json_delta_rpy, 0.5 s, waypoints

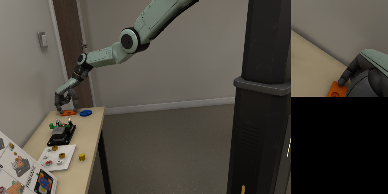R 730 248 866, -12 9 -99, 56 83 0, 30, tips 19 21 149, 19 89 150, 8 52 80, -13 49 72. Base. Camera -307 644 1313, 69 -62 -36, -68 -73 -6

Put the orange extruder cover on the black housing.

{"arm": {"position": {"x": -10.6, "y": 7.1, "z": 34.2}, "grip": 0.14, "thumb": {"thumb_x": 0.8, "thumb_y": 13.6, "thumb_z": -2.0}, "index": {"index_x": 1.4, "index_y": -12.7, "index_z": -2.0}, "middle": {"middle_x": 0.0, "middle_y": 1.0, "middle_z": -3.4}, "ring": {"ring_x": -0.5, "ring_y": 1.7, "ring_z": -4.4}}}
